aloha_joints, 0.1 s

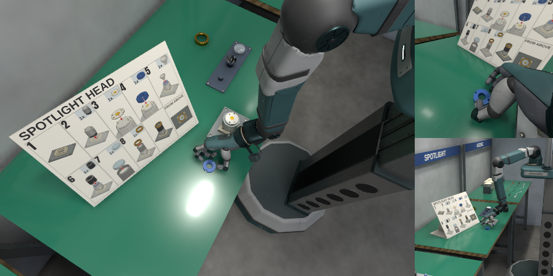R joints -38 96 99 -62 46, 388 305 21, -3 53 -85, 100 6 1, 29, tips 16 16 107, 16 77 108, 6 43 74. Torso joints 908. Camera 345 534 757, 11 -39 -92, -89 -45 8
[-0.671, 1.667, 1.725, -1.084, 0.805, 0.30, 0.016, 0.016, 0.107, 0.016, 0.077, 0.108, 0.006, 0.043, 0.074, 0.908]

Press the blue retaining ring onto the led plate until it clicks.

[-0.670, 1.672, 1.718, -1.083, 0.804, 0.31, 0.016, 0.016, 0.107, 0.016, 0.078, 0.108, 0.006, 0.044, 0.074, 0.907]
